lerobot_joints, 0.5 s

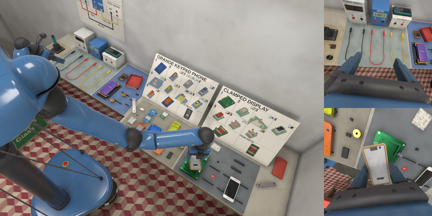R joints 55 39 63 0 -103 91, 408 -689 888, -1 0 -100, 56 -83 0, 58. L joints 29 -5 138 22 -98 154, 452 328 988, 64 -7 -77, -11 -99 0, 94. Torso joints 672. Base. Camera -91 -715 1879, 54 27 -80, 54 -84 8
{"right_j1.pos": 55.1, "right_j2.pos": 39.2, "right_j3.pos": 63.2, "right_j4.pos": -0.4, "right_j5.pos": -102.6, "right_j6.pos": 90.6, "right_grip.pos": 62, "left_j1.pos": 29.5, "left_j2.pos": -5.2, "left_j3.pos": 137.8, "left_j4.pos": 22.4, "left_j5.pos": -97.6, "left_j6.pos": 154.4, "left_grip.pos": 100, "t1.pos": 672.5, "forward.pos": 0.0, "left.pos": 0.0, "turn_left.pos": 0.0}

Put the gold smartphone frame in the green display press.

{"right_j1.pos": 54.8, "right_j2.pos": 42.9, "right_j3.pos": 50.9, "right_j4.pos": -0.5, "right_j5.pos": -93.7, "right_j6.pos": 124.7, "right_grip.pos": 49, "left_j1.pos": 29.5, "left_j2.pos": -5.3, "left_j3.pos": 137.8, "left_j4.pos": 22.4, "left_j5.pos": -97.6, "left_j6.pos": 154.3, "left_grip.pos": 100, "t1.pos": 672.5, "forward.pos": 0.0, "left.pos": 0.1, "turn_left.pos": 0.0}
